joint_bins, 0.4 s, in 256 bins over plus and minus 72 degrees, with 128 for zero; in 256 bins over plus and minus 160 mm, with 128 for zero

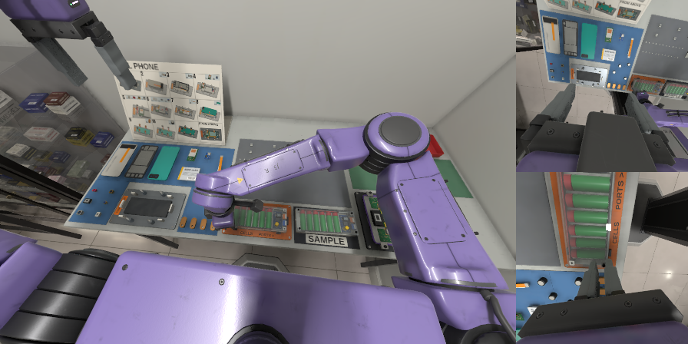R joints 101 -4 79 109 70 90 160, 262 116 857, 0 0 -100, -97 -26 0, 15. L joints 170 55 41 94 6 -143 84, 406 347 1198, 0 0 -100, 0 -100 0, 94. Torso joints 681. Base. Head 7 58. Camera 118 9 1383, 53 7 -85, 12 -99 0

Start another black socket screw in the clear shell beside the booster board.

134 147 122 129 134 123 65 40 128 128 128 128 128 128 128 255 128 128 128 128 128 128
